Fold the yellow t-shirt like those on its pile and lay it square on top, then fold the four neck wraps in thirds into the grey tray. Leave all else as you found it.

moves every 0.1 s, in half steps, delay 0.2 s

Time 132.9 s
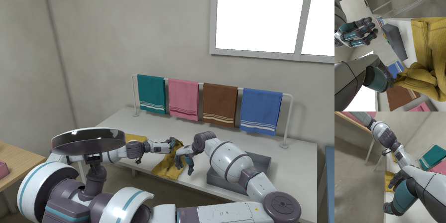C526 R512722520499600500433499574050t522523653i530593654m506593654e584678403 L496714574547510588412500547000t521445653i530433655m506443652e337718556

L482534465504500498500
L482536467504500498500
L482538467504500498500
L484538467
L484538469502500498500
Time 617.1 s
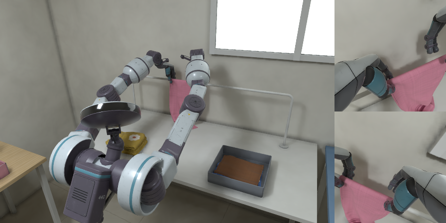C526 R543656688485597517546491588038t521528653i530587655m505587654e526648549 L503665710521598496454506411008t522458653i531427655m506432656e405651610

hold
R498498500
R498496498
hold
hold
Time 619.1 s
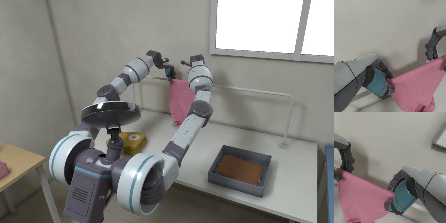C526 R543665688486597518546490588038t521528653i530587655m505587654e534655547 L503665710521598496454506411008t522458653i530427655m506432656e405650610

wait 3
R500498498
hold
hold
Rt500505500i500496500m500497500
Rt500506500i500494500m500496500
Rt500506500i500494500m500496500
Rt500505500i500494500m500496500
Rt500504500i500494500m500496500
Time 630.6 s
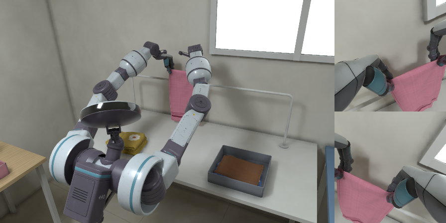C526 R542646685490597523546484587000t521549652i529566654m506569653e532646545 L502646706524597504454515412000t522451653i530433654m506438654e401643608

R487458475504500498500 L489460475506500498500
R488456471504500498500 L488458471504500496500
R486460467504500498500 L486460467504500496500
R484462465506500498500 L484462467504500496500
R482466463506498498500 L484464463504502498500
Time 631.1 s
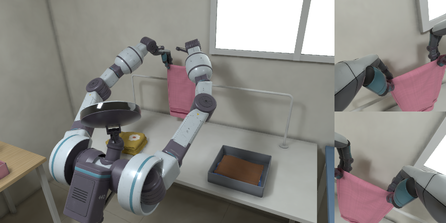C526 R539634678493596527546479586000t521549652i529567654m506569653e538643540 L499634700527596510455521413000t522451653i530433654m506438654e392639608

R486468461504500498500 L484466463504502498500
R486472461504500498500 L486472461504500498500
R484478463e528492472 L484478461504500498500e458490495
R488484461 L486484461e462490496
R488486459 L488486459e472492496
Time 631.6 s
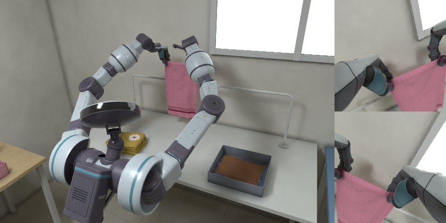C526 R535625668496594533545473585000t521549652i529567654m506569653e547642533 L495625690529595515455527415000t522451653i530433654m506438654e381637608

R493488455 L495488456e478494497
R497490454 L497490454496500500500e478492495
R499488450 L499488452t500496499
R499490450 L499490450t500497499
R499492448 L499492448
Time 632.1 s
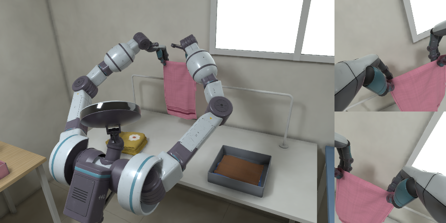C526 R533622658496594533545473585000t521549652i529567654m506569653e554641526 L492622679530594515455527415000t522451653i530433654m506438654e373634607

R501496448 L499496448498500502500
R501498450496500502500 L501496450
R501498452 L501498450498502502500t500495499i499504499
R501498452496500502500 L501500452496502502500t500497499i499503499e488486493
R499500452494500502500 L501500452494500504500e494488494
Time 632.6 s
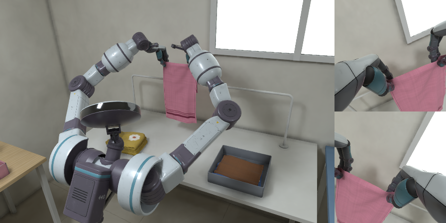C526 R533620643495595532545474585000t521549652i529566654m506569653e562643517 L492620664529595514455526415000t522452653i530433654m506438654e368633606

R501500452494500504500 L501498452494500504500t500495499i500504499e496488494
R501500454494498504500 L503502454t501494498
R503502456e518496471 L503500456496500502500t501493498i500505498m500502499
R502502460496500502500 L502502460496500504500t500496499i500503499m500501500
R502502462496500502500 L502502462496500504500
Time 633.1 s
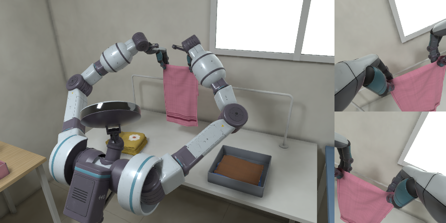C526 R533620630493596528545478586000t521549652i529567654m506569653e568644510 L493620651527596511455523414000t522452653i530434655m506438654e366631605

R502504466496500502500 L502502464496500502500e506506504
R502504472496500502500 L502504470m500502499e510514509
R502504474496500502500 L503504476496500502500t500495499e510512507
R501504478496500502500 L503504478t500496499
R503502482 L501502480
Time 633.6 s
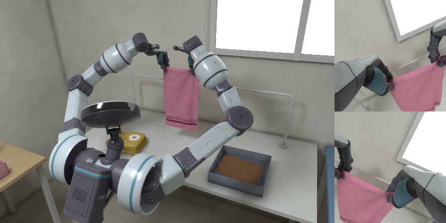C526 R533621621492596526546480587000t521549652i529567654m506569653e572644504 L493620642526596508455520413000t522452653i530433655m506438654e366631605

R503502484 L499502484498500502500
R501502488498500500500 L501502490
L502500494
hold
R500500500
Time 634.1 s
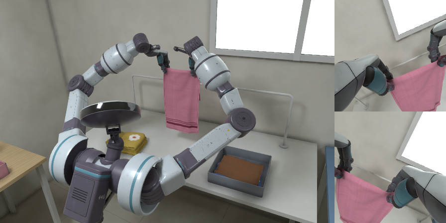C526 R534622616492597524546482587000t521549652i529567654m506569653e574644501 L493621637525597506454517413000t522452653i530433655m505438654e367632605

hold
hold
hold
hold
hold
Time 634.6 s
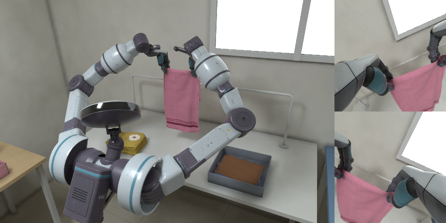C526 R534622616492597524546483587000t521549652i529567654m506569653e574644501 L493621637525597506454517413000t522452653i530433655m505438654e367632605

B500499500
Rm500499500 B500497500
B500495500
B500492500
B500488500
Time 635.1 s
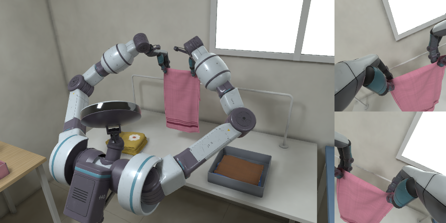C526 R534622616492597524546483587000t521549652i529567654m506569653e574644501 L494621637525597506454517413000t522452653i530433655m505438654e368632605

B500485500
B500482500
B500480500
B500477501
L500500500 B500475501
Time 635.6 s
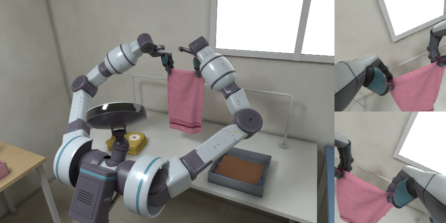C526 R540622613492597524546483587000t521549652i529567654m506568653e580644498 L500621634525597506454517413000t522452653i530433655m505438654e374632602

Ri500493498 B500472501
B500470500
Rt502507498 B500468500
Rt502508498 B500466501
Lt500496499 B500465501
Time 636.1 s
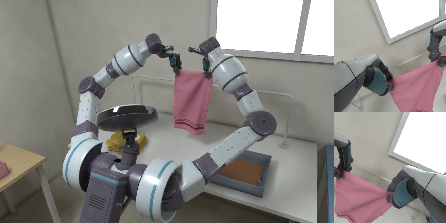C526 R554622605492597524546483587000t521549652i530566654m506568653e593644491 L513621627525597506455517413000t522451653i530433655m505439654e386632595

B500463501
Rm500499500 B500462500
B500461501
Li500504499 B500461501
R500500500i500492498 B500461501
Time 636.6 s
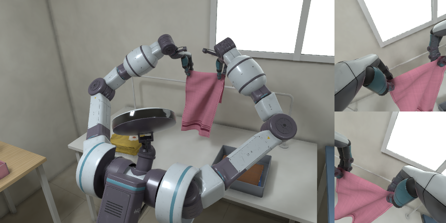C526 R569622597491597524546483587000t521549652i530566655m506568653e610644483 L528621619525597506455517412000t522451653i530433655m505439654e402632586

B500460500
Rt502509497 B500460500
Ri499492497m500499500 B500461501
Lt500495498 B500462501
B500462501
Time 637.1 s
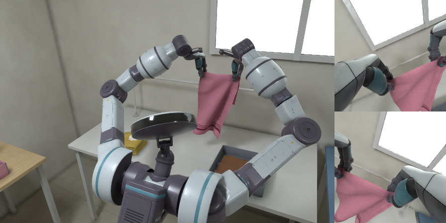C526 R588622588491597524545483587000t521549652i531566655m506567653e628644473 L547621609525597506455517412000t522452653i530434655m505439654e421632576

B500463501
Lt500495499 B500465501
B500467500
B500468500
B500470500
